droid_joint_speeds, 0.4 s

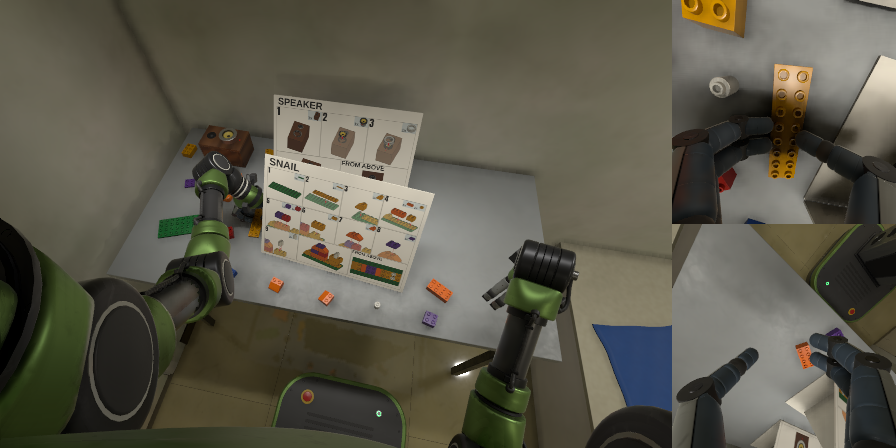R joints 10 -8 126 -18 -86 -150, 427 -307 910, -3 6 -100, -73 69 6, 56, tips 0 -37 145, 12 36 147, -12 36 147. L joints 24 25 58 38 -97 71, 575 364 764, 0 0 -100, 9 -100 0, 21, tips 0 20 128, 12 -19 130, -12 -19 130. Torso joints 645. Base. Head 12 59. Camera 100 15 1635, 50 11 -86, 21 -98 0

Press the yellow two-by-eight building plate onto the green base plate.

[0.00, 0.00, 0.00, 0.00, 0.00, 0.00, 0.56, 0.000, 0.000, 0.000, 0.000, 0.000, 0.000, 0.000, 0.000, 0.000, 0.00, 0.00, 0.02, 0.00, -0.01, 0.01, 0.95, 0.000, -0.008, -0.004, 0.000, 0.007, -0.002, 0.000, 0.007, -0.002, 0.000, 0.000, 0.000, 0.000, 0.00, 0.00]
